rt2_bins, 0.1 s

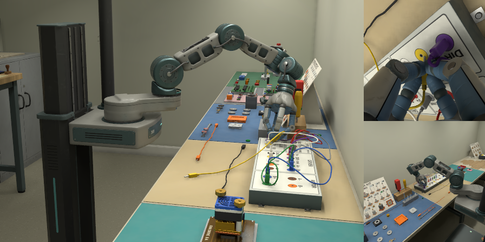R 600 77 73, -18 -49 -85, 97 4 -22, 4, tips 0 -6 159, 10 0 160, 0 17 156, -18 0 156. Base. Camera 617 -1551 525, -21 95 -24, 98 22 1

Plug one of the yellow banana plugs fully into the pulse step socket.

0 128 128 128 128 128 128 255 128 128 128 128 128 128 128 128 128 128 128 128 128 128 128
